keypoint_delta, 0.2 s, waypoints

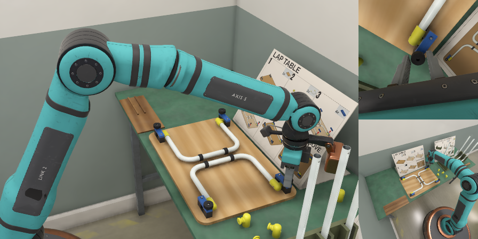R 305 784 909, 0 100 -1, 36 0 93, 33. Camera 1546, -1 54 84, 100 1 0

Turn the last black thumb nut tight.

R500500500511499530489499469
